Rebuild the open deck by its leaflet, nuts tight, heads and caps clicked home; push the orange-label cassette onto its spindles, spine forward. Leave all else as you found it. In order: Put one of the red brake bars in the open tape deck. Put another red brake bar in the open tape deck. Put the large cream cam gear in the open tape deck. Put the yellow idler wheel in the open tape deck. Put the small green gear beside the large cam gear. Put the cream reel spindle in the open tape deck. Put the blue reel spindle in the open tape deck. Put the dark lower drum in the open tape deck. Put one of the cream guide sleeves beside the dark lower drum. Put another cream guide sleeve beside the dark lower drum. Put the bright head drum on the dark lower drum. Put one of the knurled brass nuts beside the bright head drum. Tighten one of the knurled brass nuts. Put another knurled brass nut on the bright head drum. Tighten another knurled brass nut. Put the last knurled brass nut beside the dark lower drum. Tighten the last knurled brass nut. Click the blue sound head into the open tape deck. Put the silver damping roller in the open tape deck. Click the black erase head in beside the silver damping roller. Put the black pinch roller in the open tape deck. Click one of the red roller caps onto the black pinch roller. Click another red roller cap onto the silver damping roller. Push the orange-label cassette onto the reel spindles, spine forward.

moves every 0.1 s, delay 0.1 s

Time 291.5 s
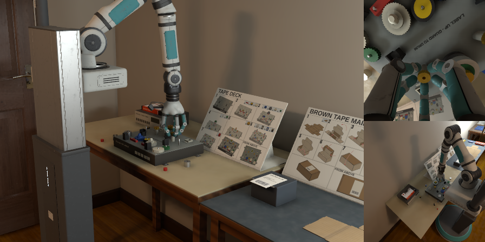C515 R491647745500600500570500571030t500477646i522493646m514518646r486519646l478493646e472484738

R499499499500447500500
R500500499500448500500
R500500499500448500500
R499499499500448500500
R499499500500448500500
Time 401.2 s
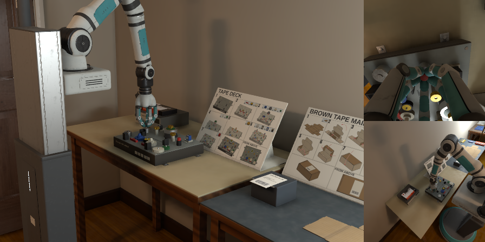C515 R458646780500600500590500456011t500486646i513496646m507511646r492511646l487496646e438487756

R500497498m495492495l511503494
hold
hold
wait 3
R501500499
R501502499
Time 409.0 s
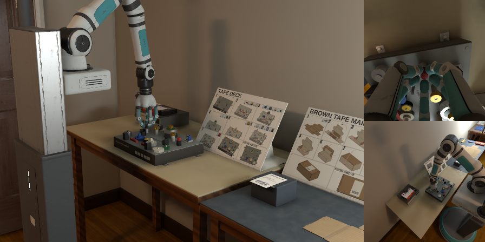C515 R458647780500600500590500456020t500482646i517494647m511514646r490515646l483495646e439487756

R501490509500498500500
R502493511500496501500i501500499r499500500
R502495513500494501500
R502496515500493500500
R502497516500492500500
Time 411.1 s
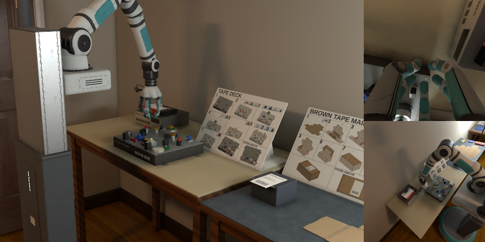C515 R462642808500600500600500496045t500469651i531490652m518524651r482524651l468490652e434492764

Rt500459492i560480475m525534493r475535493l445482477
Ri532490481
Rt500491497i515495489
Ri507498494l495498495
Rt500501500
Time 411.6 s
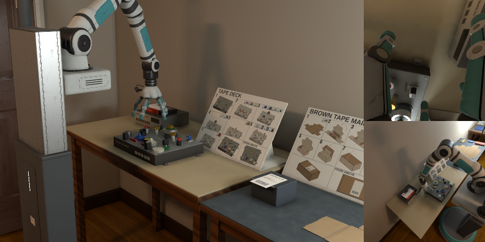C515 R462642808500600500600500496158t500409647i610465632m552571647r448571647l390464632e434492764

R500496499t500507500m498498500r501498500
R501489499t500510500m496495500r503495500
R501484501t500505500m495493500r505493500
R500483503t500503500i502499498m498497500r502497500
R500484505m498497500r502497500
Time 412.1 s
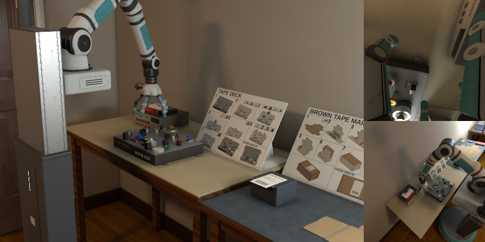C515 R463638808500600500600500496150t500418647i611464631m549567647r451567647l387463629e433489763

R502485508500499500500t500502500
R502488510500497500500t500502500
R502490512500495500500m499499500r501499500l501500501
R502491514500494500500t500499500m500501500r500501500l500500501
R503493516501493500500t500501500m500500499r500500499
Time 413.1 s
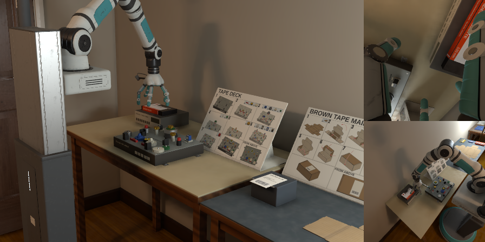C515 R465629824500600500599500517140t500422647i610464632m546563647r454563647l390465632e431491765

R507499541500480500500i502499498
R507499542501479500500i504499496
R506499539501480500500
R505498535501483500500
R505498529501487500500
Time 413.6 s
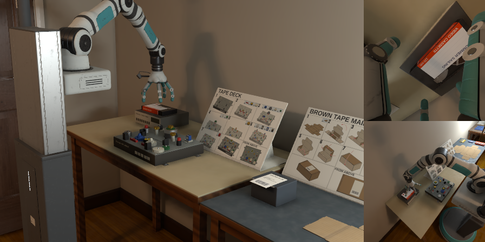C515 R469629846500600500586501552142t500421647i610464632m547564647r454564646l390465632e431504774

R504499523501490499500
R503499518500493499500
R502499512500496500500
R501499505501498500500
hold
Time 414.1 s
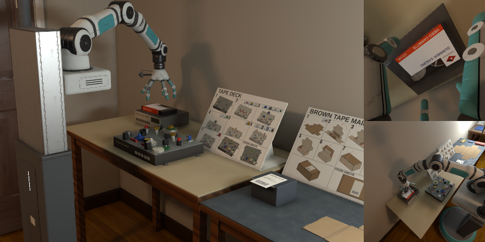C515 R471629859500600499575501566142t500421647i610464632m547564647r454564646l390465632e431516779

hold
hold
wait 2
R500498498
hold
hold
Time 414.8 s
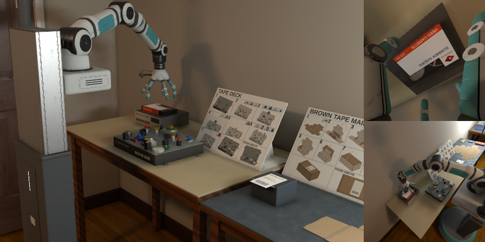C515 R471629859500600500575500566142t500421647i610464632m547564647r454564646l390465632e431516779

hold
R500507498
R500516498
R500522498
R499525498
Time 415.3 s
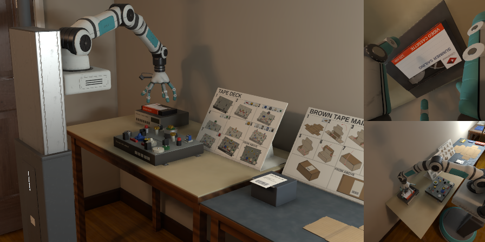C515 R471634859500600500575500566142t500421647i610464632m547564647r454564646l390465632e432518780

R499523498
R500519498
R500515498
R500511498
hold
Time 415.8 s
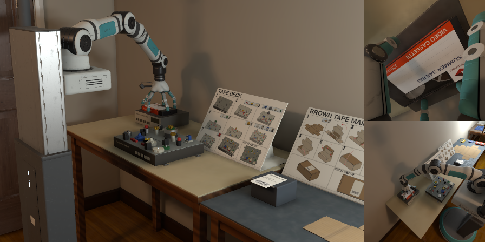C515 R471646859500600500575500566142t500421647i610464632m547564647r454564646l390465632e433527781

R499500499
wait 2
Rt500502500i503499497m499499500r501498500
Rt500505500m497496500r503495500
Rm497496500
Rm497496500r503495500
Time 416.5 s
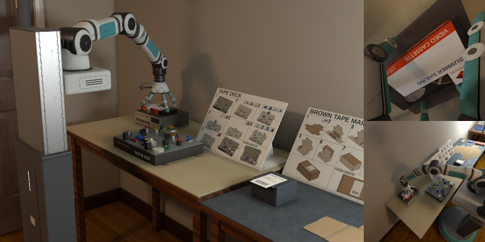C515 R471646859500600500575500566138t500423647i611464631m546562646r455562646l390465632e433528782

Rt500502500i502499498m497496500r503495500
Rm497496500r504495500
Rt500502499m497496500r504495500
Rt500503499m497496500r504495500
Rt500504500m497496500r504495500
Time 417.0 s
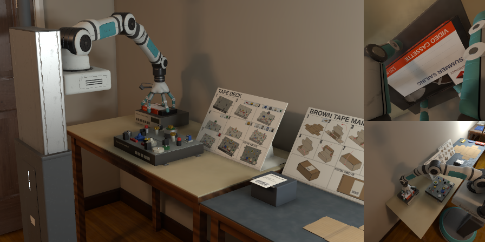C515 R471646859500600500575500566124t500427647i611464631m541556646r460555646l390465632e433528782

Rt500504500m497496500r503495500
R500499498t500504500m497496500r500499500
Rt500504500m497496500
Rt500504500m497496500r499501500
Rt500505500m499500500
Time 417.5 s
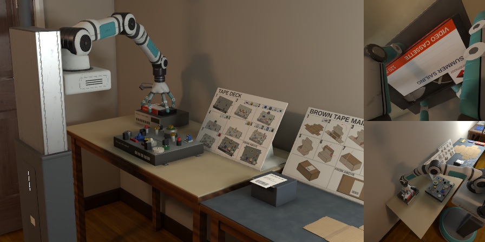C515 R471647859500600500575500566113t500433646i611464631m537551646r463551646l390465632e433528782

Rt500505500m497496500r504495500l498499498
Rt500515500i499500501m492488500r509488500l501500500
Rt500524498i496501504m486480498r514481498l504501503
Rt500526497i493502506m486479497r514480497l506502505
R500497498t500529496i493503506m486478496r514479497l505501504
R499491497i494502505l503501502
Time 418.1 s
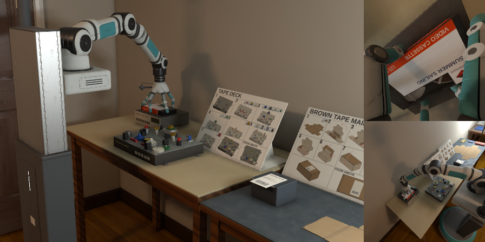C515 R471646859500600500575500566107t500436647i607465635m535549647r465549647l396466637e433528782

R499484495i495502504l503501502
R498481492
R497482487i496501503l505501504
R496484482
R496487477
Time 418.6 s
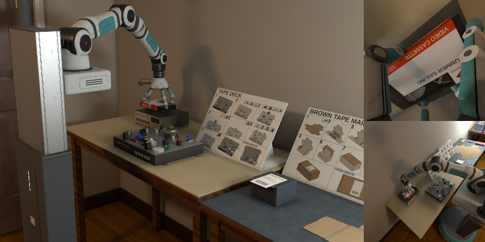C515 R470639855500600500575500566106t500436647i603467637m535549647r466549647l397467638e432519780

R495491472m487478496r512479497l504501503
R493494468
R492496462
R491497456499501500500
R489497451
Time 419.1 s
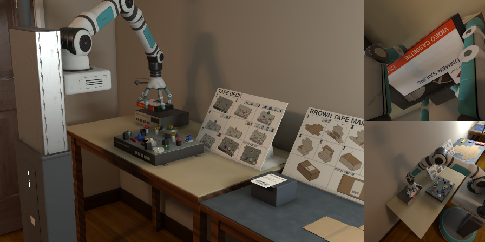C515 R466636838500600500575499566107t500436647i603467637m535549647r466549647l397467638e432504773

R489498448500501501500m488477496l504501502
R489498446
R489499446499501500500r511478497
R490499448
R491498449
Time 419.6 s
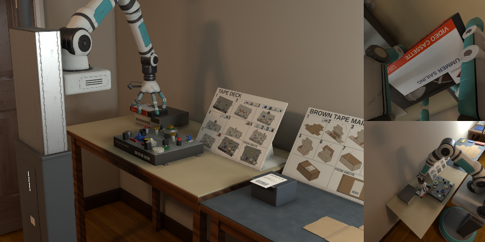C515 R460636809500600500576500565106t500436647i604466637m536549647r466549647l397467638e431489763

R493498448500501500500
R495499448
R499499448
R501499448499501501500
R503498447m488476496r510478496
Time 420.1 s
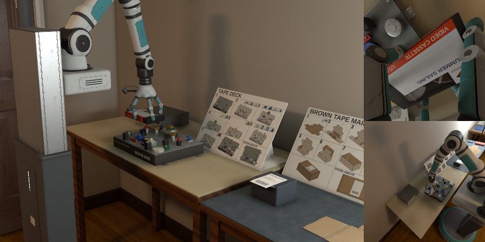C515 R458636781500600501577499564106t500436647i604466637m536549647r466549647l397467638e433480752

R504498447
R505499449500501500500
R505500453
R504501458
R503503464m489476496r509477496
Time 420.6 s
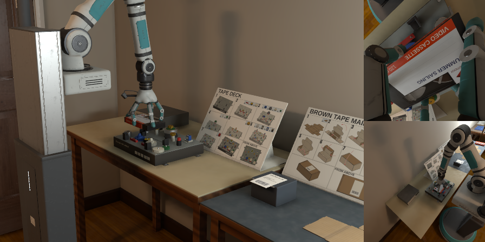C515 R460636754499600501578500563106t500436647i604466637m536548647r466549647l397467638e439475739

R502506471
R502508478
R501510485499501500500
R500511491
R500507495
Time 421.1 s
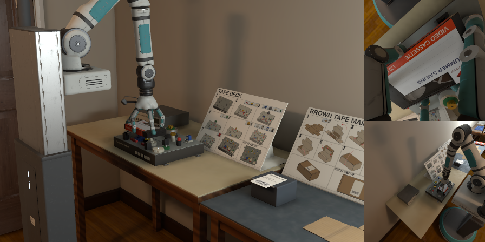C515 R462641742499600500578500562107t500436647i604466637m536548647r466549647l397467638e446477733

hold
R499498499
hold
Rr508477496
hold
R500500499
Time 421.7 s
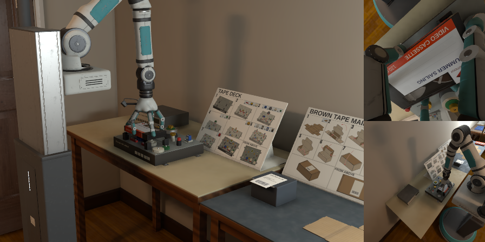C515 R462642741500600500578500562107t500436647i604466637m536548647r466549647l397467638e448479733

hold
R501501498
R501503498
R500505499
R500505499m490476496r507477496
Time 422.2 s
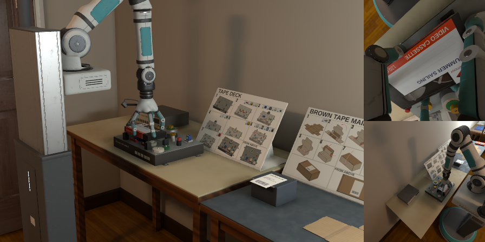C515 R462644741500600500578501562107t500436647i604466637m536548647r466549647l397467638e449480734

R500504499
R499504499
R499504499
R499504499
R500504499
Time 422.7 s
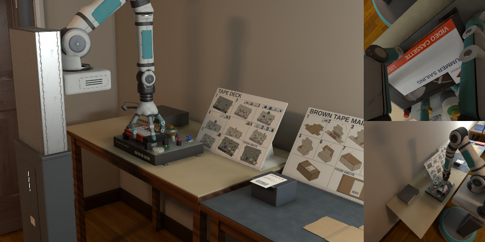C515 R462647741500600500578500562107t500436647i604466637m536548647r465549647l397467638e452483735

R499505499
hold
R500499499m485480496r514480496
hold
hold
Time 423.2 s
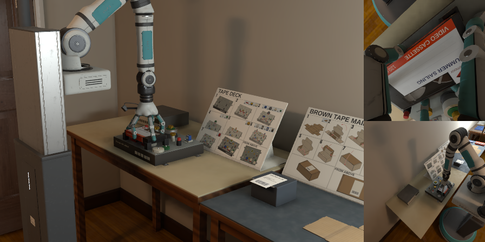C515 R462647741500600500578501562106t500436647i604466637m536548647r466549647l397467638e452483735

hold
hold
hold
R500499499
Rm487478496r512478496
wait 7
Rt500514499i499500501m494489499r506489499l501500501
R500500499t500500499i501500500m500500501r500500501l499500500
Rt500499500m500501500r500501500
Ri499500500l501500500
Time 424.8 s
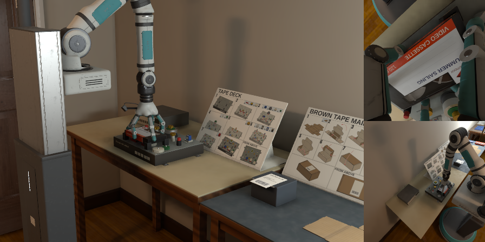C515 R462647741500600500578500562108t500435646i604466637m535549647r466550647l397467638e452483735

Rt500500501i499500501m501500500r499500500
Rt500499500i498500502m501500500r499500500l500499500
Rt500496500i499500501m503504500r496504500
Rt500493500i503499497m507508500r492508500l495498496
Rt500491500i506498495m508510500r491510500l491496492
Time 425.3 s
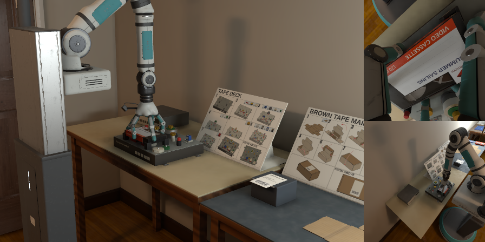C515 R462647741500600500578500562113t500432647i604466637m537551647r465552647l397467638e452483735

Rt500490500i508497493m507510500r492509500
Rt500490500i506498495m506509500r493508500l495498496
Rt500490500m506508499r493508499l498499498
Rt500493501m506508500r493509500
Rt500493500m505507500r495507500l499500499
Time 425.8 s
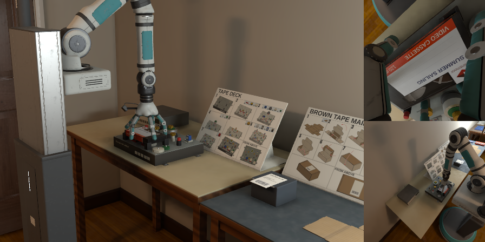C515 R462647741500600500578501562148t500417647i612463630m548566647r452566647l389464630e452484735

hold
hold
Rl499500499
hold
hold
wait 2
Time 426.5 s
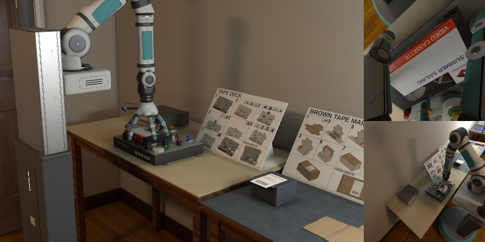C515 R462647741500600500578500562158t500409647i612463630m553573647r447573647l387463629e452484735

R500499499
R500496499
R500490499
R499481499
R500472499
R500465499
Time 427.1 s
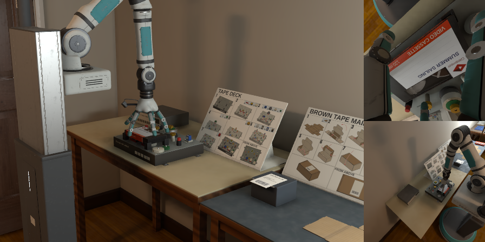C515 R462641741500600500578500562158t500409647i612463630m553573647r447573647l387463629e449480733

R499460499
R500460499
R500463499500500500500
R500468499
R499474499
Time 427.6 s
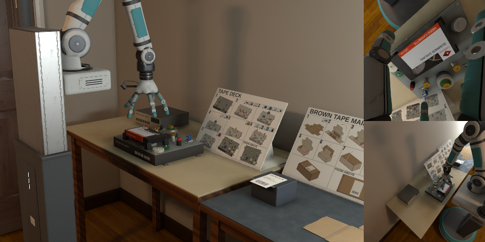C515 R462621741500600500578500562158t500409647i612463630m553573647r447573647l387463629e431464724

R500483499
hold
hold
hold
R500499499
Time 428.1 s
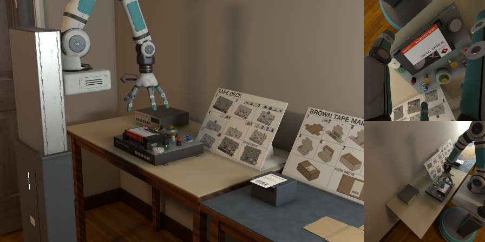C515 R462615741500600500578500562158t500409647i612463630m553573647r447573647l387463629e424460720

hold
hold
hold
hold
hold
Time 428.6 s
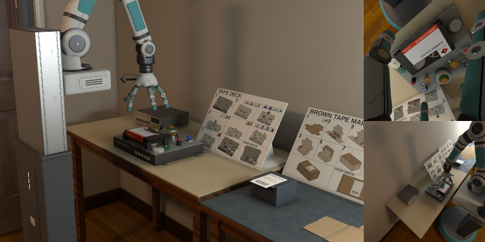C515 R462615741500600500578500562158t500409647i612463630m553573647r447573647l387463629e424460720

hold
hold
hold
hold
hold
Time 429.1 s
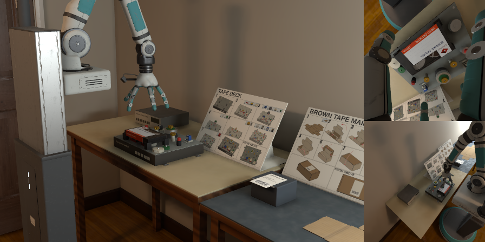C515 R462615741500600500578500562158t500409647i612463630m553573647r447573647l387463629e424460720

done
